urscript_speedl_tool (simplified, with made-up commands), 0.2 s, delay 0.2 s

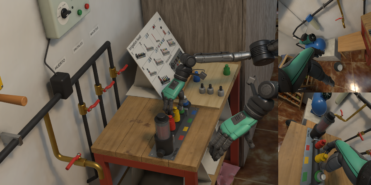R 30 1117 1573, 1 100 3, -76 2 -64, 32, tips 15 23 124, 24 70 125, 7 71 125, -10 40 64, -22 40 59. L 178 895 1040, 0 100 0, 99 0 15, 96, tips 15 12 123, 21 -106 124, 4 -106 125, -13 -107 122, -28 -104 102. Base. Camera 1970, -6 54 84, 99 11 0

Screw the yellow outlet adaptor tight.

right: speedl(in_tool([0.003, 0.002, -0.005, -0.10, -0.02, -1.07]), a=5)
right: rq_move(170)
right: set_thumb([0.000, 0.000, 0.000])
right: set_index([0.000, 0.000, 0.000])
right: set_middle([0.000, 0.000, 0.000])
right: set_ring([0.000, 0.000, 0.000])
right: set_little([0.000, 0.000, 0.000])
left: speedl(in_tool([0.000, 0.000, 0.000, 0.00, 0.00, 0.00]), a=5)
left: rq_move(0)
left: set_thumb([0.000, 0.000, 0.000])
left: set_index([0.000, 0.000, 0.000])
left: set_middle([0.000, 0.000, 0.000])
left: set_ring([0.000, 0.000, 0.000])
left: set_little([0.000, 0.000, 0.000])
set_base([0.000, 0.000, 0.00])
